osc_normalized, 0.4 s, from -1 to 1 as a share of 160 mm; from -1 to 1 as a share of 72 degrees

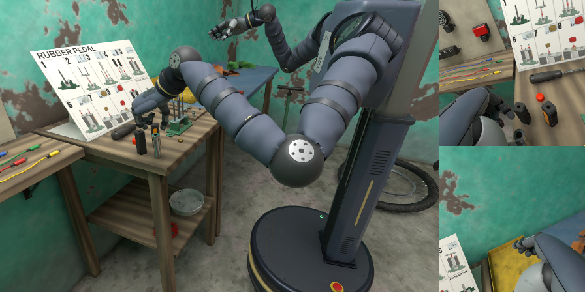R 512 -286 1089, 65 50 -57, 64 -76 7, 96, tips 15 -12 123, 21 106 124, 4 106 125, -13 107 122, -28 104 102. L 568 277 901, 5 -26 -96, -98 -17 -1, 20, tips 15 -22 124, 15 -71 125, 7 -43 74, -10 -40 66, -22 -39 60. Base. Camera 271 870 1190, 16 -86 -48, -98 -20 3

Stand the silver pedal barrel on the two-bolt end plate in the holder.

[0.000, 0.000, 0.000, 0.000, 0.000, 0.000, -1.00, 0.000, 0.000, 0.000, 0.000, 0.000, 0.000, 0.000, 0.000, 0.000, 0.000, 0.000, 0.000, 0.000, 0.000, 0.000, -0.021, 0.006, -0.152, 0.001, 0.007, 0.002, 0.58, 0.000, 0.000, 0.000, 0.000, 0.000, 0.000, 0.000, 0.000, 0.000, 0.000, 0.000, 0.000, 0.000, 0.000, 0.000, 0.000, 0.000, 0.000]
